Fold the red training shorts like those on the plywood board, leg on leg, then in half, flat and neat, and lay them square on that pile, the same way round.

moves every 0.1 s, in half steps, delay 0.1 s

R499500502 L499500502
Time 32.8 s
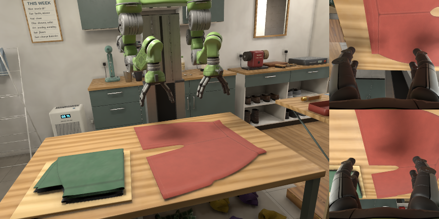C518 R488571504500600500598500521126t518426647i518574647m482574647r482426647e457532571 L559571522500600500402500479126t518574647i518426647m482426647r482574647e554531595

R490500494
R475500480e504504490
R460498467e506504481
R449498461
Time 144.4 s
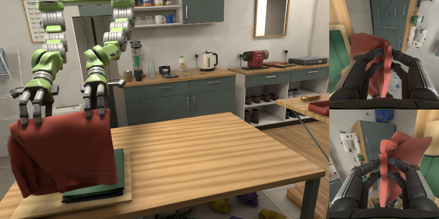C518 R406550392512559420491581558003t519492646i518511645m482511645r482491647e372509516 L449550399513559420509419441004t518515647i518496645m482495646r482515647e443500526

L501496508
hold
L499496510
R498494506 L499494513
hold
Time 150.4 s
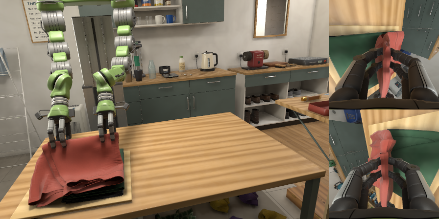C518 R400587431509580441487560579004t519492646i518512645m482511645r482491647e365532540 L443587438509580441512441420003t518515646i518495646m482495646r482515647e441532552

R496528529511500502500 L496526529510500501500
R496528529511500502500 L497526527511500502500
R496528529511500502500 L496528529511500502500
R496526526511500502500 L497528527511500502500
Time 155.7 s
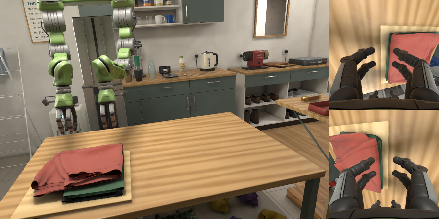C518 R394584466504597476485524596041t518471647i518528647m482528647r482472646e361533552 L436584474504597476516476404041t518528646i518471646m482472646r482528647e441536565

R499498502
L502500501
hold
hold
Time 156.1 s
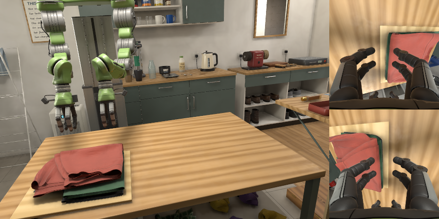C518 R393583466504597477485524596041t518471647i518528647m482528647r482472646e361532551 L437584473504597476516476404041t518528646i518471646m482472646r482528647e441535564

R500500503 L499498502
R502500501 L498500499
hold
hold
hold
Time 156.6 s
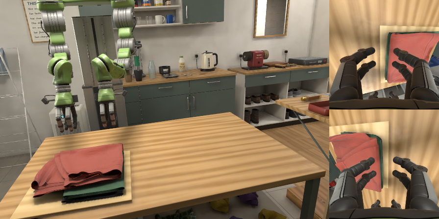C518 R394584466504597477485524596041t518471647i518528647m482528647r482472646e361532551 L436584473504597476516476404041t518528646i518471646m482472646r482528647e441535564

R499498502497500500500
hold
R500498503500500500500
Re501500496 Le500508494
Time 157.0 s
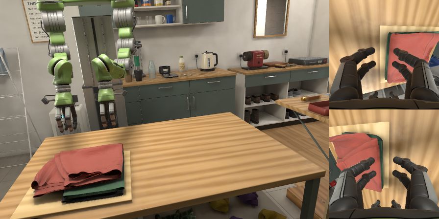C518 R393583466504597476485525596041t518471647i518528647m482528647r482472646e361532552 L436584473504597476516476404041t518528646i518471646m482472646r482528647e441535564

Re501506496 Le500516494
Re501514496 L500498500e501518493
Re502518494 L500494500e499518492
Re501518493 Le499520492
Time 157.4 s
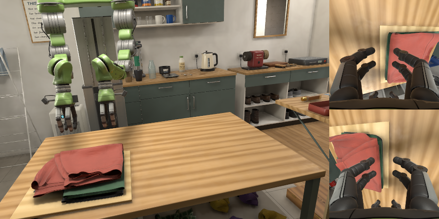C518 R394584466504597476485524596041t518471647i518528647m482528647r482472646e361534551 L436584473504597476516476404041t518528646i518471646m482472646r482528647e441538564

Re501518493 Le499518492
Re501516493 Le499514492
Re501512493 Le499512492
Re502510494 Le501510493
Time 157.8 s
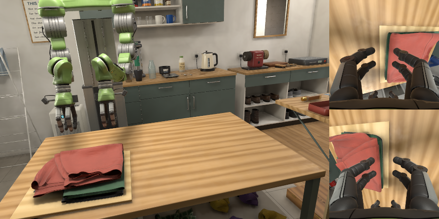C518 R394584466504597476485524596041t518471647i518528647m482528647r482472646e362538551 L436584473504597476516476404041t518528646i518471646m482472646r482528647e441542563

Re502508494 Le500508494
Re501506496 Le500508494
R500498503e501506496 Le500506494
Re501506496 Le500506494
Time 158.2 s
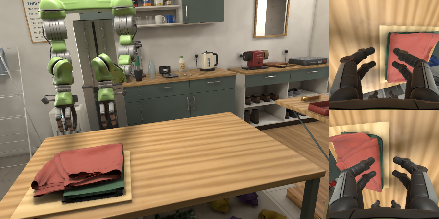C518 R394583466504597476485524596041t518471647i518528647m482528647r482472646e362540550 L437583473504597476516476404041t518528646i518471646m482472646r482528647e441544562

Re501504496 Le500504494
Re501504496 Le501502496
Re501502496 Le501502496
L500500503
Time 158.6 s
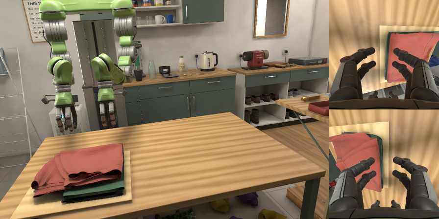C518 R394583466504597476485524596041t518471647i518528647m482528647r482472646e362541550 L436583473504597476516476404041t518528646i518471646m482472646r482528647e441545561

hold
Re501500496 Le500500497
hold
Re501502496 Le500500497
Le500508494
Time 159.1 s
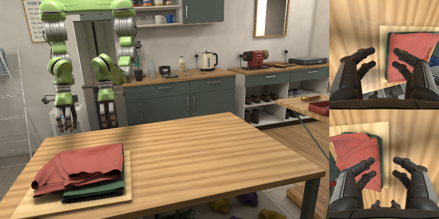C518 R394583466504597476485524596041t518471647i518528647m482528647r482472646e362541550 L436583473504597476516476404041t518528646i518471646m482472646r482528647e441546561

hold
hold
hold
hold
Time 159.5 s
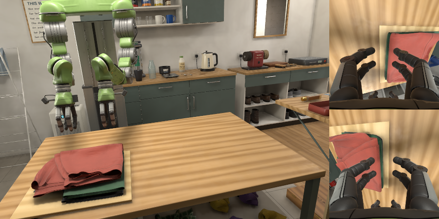C518 R394583466504597476485524596041t518471647i518528647m482528647r482472646e362543550 L436583473504597476516476404041t518528646i518471646m482472646r482528647e441547561

hold
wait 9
R500490476493500499500t500506500i500495500m500495500r500505500 L506490478493500499500t500496500i500504500m500504500r500495500
R501482450486500498500 L511482454486500498500
R502480440484500497500t500506500i500495500m500495500 L513480442481500497500t500496500i500504500m500504500r500495500
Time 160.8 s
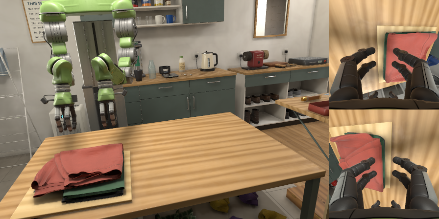C518 R394582462504596473485527595036t518474647i518526647m482526647r482474646e362542549 L437582470504596473515472405037t518526646i518473646m482473646r482526647e441547560

R502482443484500497500t500506500i500495500m500495500r500505500 L515482444481500497500t500496500i500504500m500504500r500495500
R501482445484500497500t500506500i500495500m500495500r500505500 L515482447481500497500t500496500i500504500m500504500r500495500
R502482446483500498500t500506500i500495500m500495500 L514482448481500497500t500496500i500504500m500504500r500495500
R501482448483498498500t500506500i500494500m500495500r500505500 L512484450481500497500t500496500i500504500m500504500r500495500
